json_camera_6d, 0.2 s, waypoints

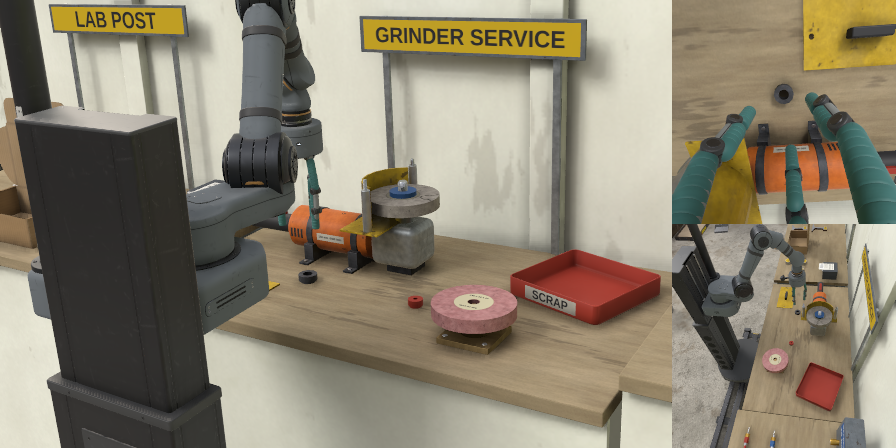R -66 -14 1896, 6 94 34, -99 9 -6, 72. Camera 753, -6 -94 -33
{"arm": {"position": [-0.066, -0.014, 1.896], "rotation": [0.088, 0.336, -0.938, -0.994, 0.090, -0.061], "gripper": 0.072}}

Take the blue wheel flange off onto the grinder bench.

{"arm": {"position": [-0.037, -0.101, 1.872], "rotation": [-0.136, 0.338, -0.931, -0.989, 0.014, 0.150], "gripper": 0.072}}
